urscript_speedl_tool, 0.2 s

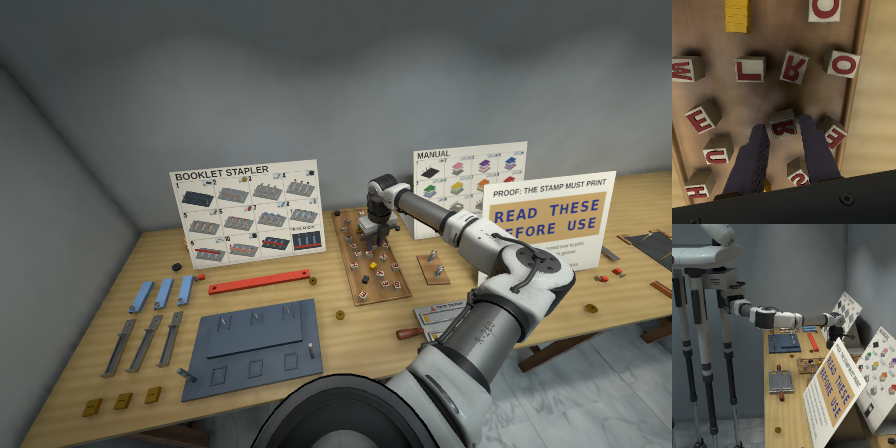R 127 587 522, 1 100 0, 91 -1 41, 28. Base. Camera 1419, 0 69 73, 100 0 0

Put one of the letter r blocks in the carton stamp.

speedl(in_tool([-0.001, 0.001, 0.019, 0.00, 0.00, 0.00]), a=5)
rq_move(189)
set_base([0.000, 0.000, 0.00])
